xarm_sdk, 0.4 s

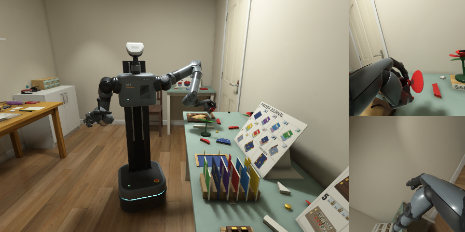R 533 -248 229, 81 56 17, 58 -82 -5, 96, tips 17 -13 122, 29 106 123, 6 107 125, -18 107 121. L 301 547 132, 26 61 -75, 41 -77 -49, 6, tips 16 -30 107, 25 -59 109, 6 -45 63, -14 -43 56. Base. Camera 1560 -143 538, -91 27 -31, 28 96 1
right.set_servo_cartesian([532.7, -248.3, 229.3, -16.3, -79.6, -128.8])
right.set_gripper_position(850)
right.move_thumb(16.8, -12.7, 121.9)
right.move_index(29.1, 106.0, 123.5)
right.move_middle(5.6, 107.0, 124.6)
right.move_ring(-18.0, 106.8, 121.1)
left.set_servo_cartesian([300.5, 546.9, 131.7, -147.1, -26.6, 11.7])
left.set_gripper_position(52)
left.move_thumb(16.4, -29.8, 107.1)
left.move_index(25.1, -59.4, 108.6)
left.move_middle(5.6, -45.0, 63.4)
left.move_ring(-13.5, -42.6, 56.2)
base.move(0.0, 0.0, 0.0)

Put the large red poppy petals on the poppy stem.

right.set_servo_cartesian([532.9, -248.3, 229.2, -16.2, -79.6, -128.8])
left.set_servo_cartesian([364.6, 486.9, 144.7, -159.6, -16.8, 15.1])
left.set_gripper_position(0)
left.move_thumb(18.4, -34.9, 105.7)
left.move_index(25.1, -53.9, 106.0)
left.move_ring(-13.4, -42.1, 56.4)
base.move(-0.1, 0.0, 0.0)
